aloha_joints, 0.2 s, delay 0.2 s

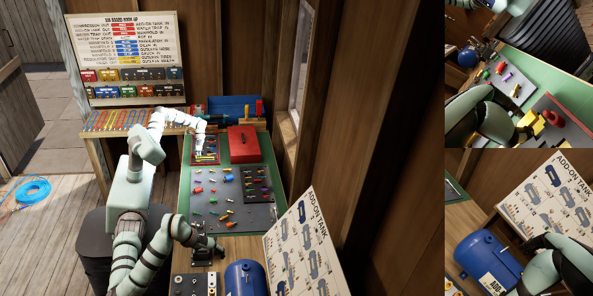R joints 3 95 58 117 138 -121 74, 387 -398 360, 0 0 -100, 100 0 0, 81, tips 13 -10 103, 18 89 104, 3 90 105. L joints 63 108 -91 81 -52 89 24, 338 547 49, 0 0 -100, 3 100 0, 6, tips 13 -25 104, 14 -50 105, 6 -37 53. Torso joints 162. Base. Camera 420 -1111 1359, 3 80 -60, 100 -6 -2
[1.093, 1.885, -1.585, 1.406, -0.905, 1.548, 0.422, 0.07, 0.013, -0.025, 0.104, 0.014, -0.050, 0.105, 0.006, -0.037, 0.053, 0.055, 1.659, 1.007, 2.046, 2.416, -2.108, 1.287, 1.00, 0.013, -0.010, 0.103, 0.018, 0.089, 0.104, 0.003, 0.090, 0.105, 0.162, 0.000, 0.000, 0.000]

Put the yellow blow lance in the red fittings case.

[1.076, 1.900, -1.595, 1.426, -0.840, 1.485, 0.411, 0.00, 0.015, -0.038, 0.100, 0.015, -0.038, 0.101, 0.005, -0.037, 0.053, 0.055, 1.660, 1.006, 2.046, 2.416, -2.107, 1.287, 1.00, 0.013, -0.010, 0.103, 0.018, 0.089, 0.104, 0.003, 0.090, 0.105, 0.162, 0.000, 0.000, 0.000]
